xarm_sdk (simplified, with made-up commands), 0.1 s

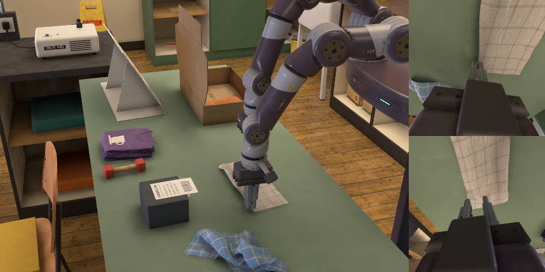R 460 -98 77, 0 0 -100, 100 0 0, 28. L 532 86 21, 3 0 -100, -100 0 -3, 2. Base. Camera 924 1137 815, -22 -86 -47, -97 25 -1
right.set_servo_cartesian([459.7, -98.3, 76.9, 179.9, 0.2, 90.2])
right.set_gripper_position(255)
left.set_servo_cartesian([532.5, 86.0, 21.3, -178.1, 0.1, -90.1])
left.set_gripper_position(18)
base.move(0.0, 0.0, 0.0)

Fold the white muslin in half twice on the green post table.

right.set_servo_cartesian([462.3, -93.1, 81.0, 179.9, 0.1, 90.2])
left.set_servo_cartesian([532.6, 85.8, 21.2, -178.0, 0.1, -90.0])
left.set_gripper_position(8)
base.move(0.1, 0.1, 0.0)
